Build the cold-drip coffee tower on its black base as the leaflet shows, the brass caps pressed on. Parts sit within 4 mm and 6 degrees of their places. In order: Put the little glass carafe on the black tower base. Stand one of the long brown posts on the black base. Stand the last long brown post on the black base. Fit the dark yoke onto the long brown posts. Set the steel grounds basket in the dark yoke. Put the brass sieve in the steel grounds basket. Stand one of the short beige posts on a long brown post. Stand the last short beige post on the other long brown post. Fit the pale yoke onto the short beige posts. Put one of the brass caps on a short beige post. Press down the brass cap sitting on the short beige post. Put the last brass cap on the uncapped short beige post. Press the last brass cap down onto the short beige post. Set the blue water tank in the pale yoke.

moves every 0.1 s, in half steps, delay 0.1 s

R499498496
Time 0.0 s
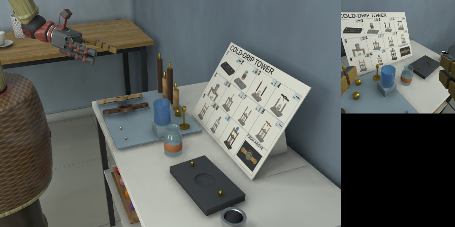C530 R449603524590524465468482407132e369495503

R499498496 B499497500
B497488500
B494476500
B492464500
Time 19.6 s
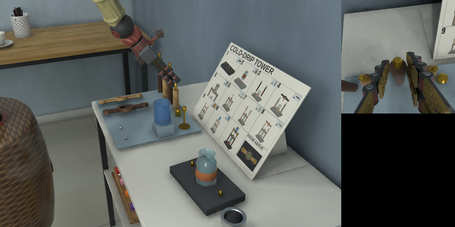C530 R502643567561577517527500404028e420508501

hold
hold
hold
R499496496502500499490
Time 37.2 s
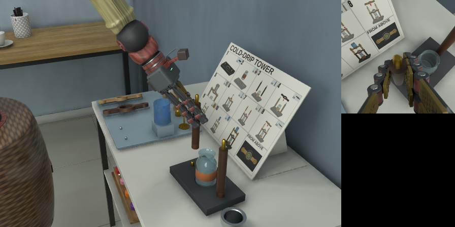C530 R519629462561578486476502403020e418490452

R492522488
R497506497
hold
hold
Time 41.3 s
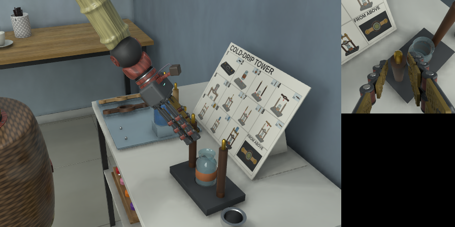C530 R514636461562577482475498403036e418497452

R435440534499492503500
R427454553497482505540
R424476571496474506540
R423492582496468506540
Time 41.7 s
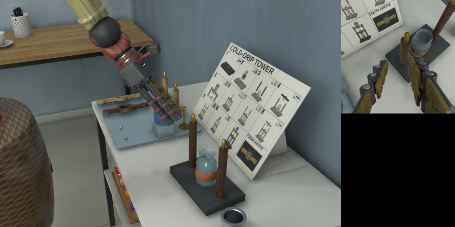C530 R500625469562577487483497402036e406486452

R425504587494464506540
R426508589494464508540
R430512590494462508538
R433514591494460506500
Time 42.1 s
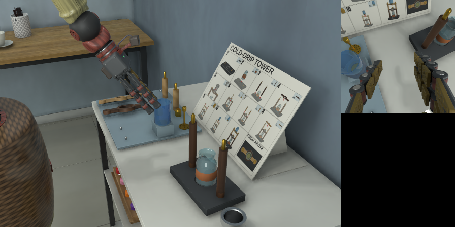C530 R485626488561579498507492401061e399483454

R432518589491460505500
R432518589491460505500
R435520591491460505500
R437522592493460504500
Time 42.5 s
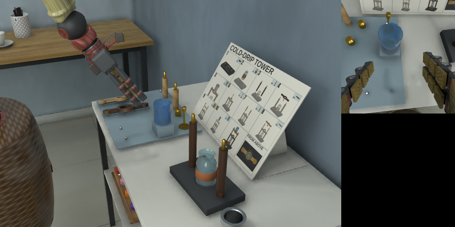C530 R471630507558581508535485407086e396483460

R440526593493462504500
R440530593493462504500
R444534594492462502500
R449538594492464501500
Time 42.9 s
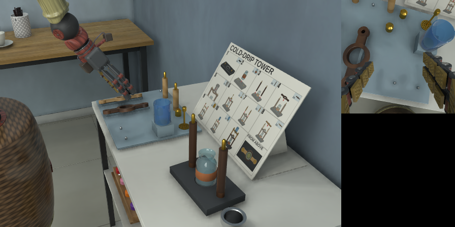C530 R459636527552583518558480421086e396486470

R456546592494470500500
R466552584496476501500
R484548562498482501500
R499538536
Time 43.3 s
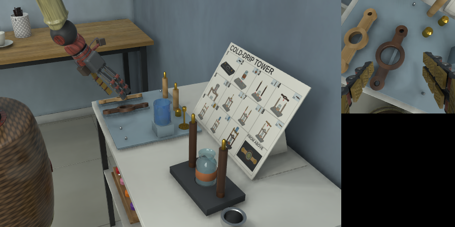C530 R451646545549584523572476435086e397493485

R504520513
hold
R499496498501498502500
hold
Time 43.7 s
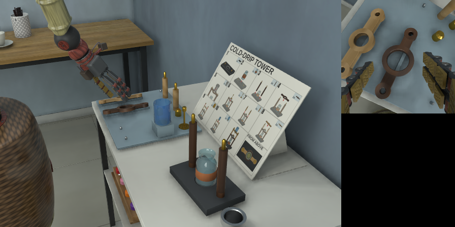C530 R451650548548584524573476436086e398498489

hold
hold
hold
R501498496
hold
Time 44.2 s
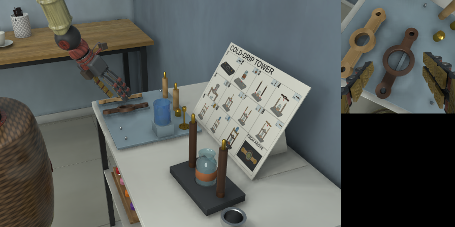C530 R451650549547585524574477437086e399498489

hold
hold
R504508499504500499500
R511522501
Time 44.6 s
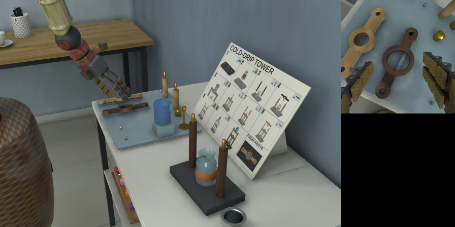C530 R451651549547585524574477437086e399498489

R519536506504500499500
R525542511504500499494
R520536510
R514524506
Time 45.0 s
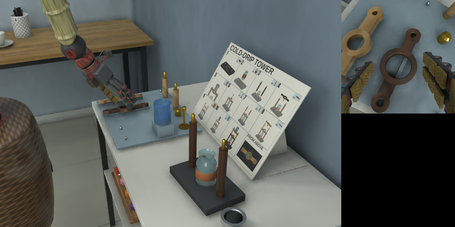C530 R456659550548584526574478436086e401506490

R507508502
hold
R499496496
R499498496502500499482
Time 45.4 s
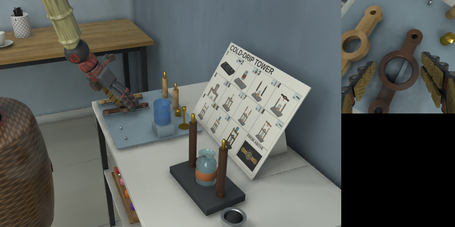C530 R457661551548583527574478436080e403510491

R499498498
hold
hold
hold
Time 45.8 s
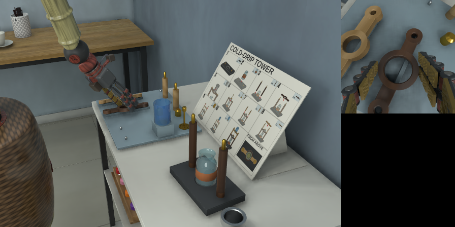C530 R457662551548583527574478436070e402510491

hold
hold
R499496496500500500490
hold
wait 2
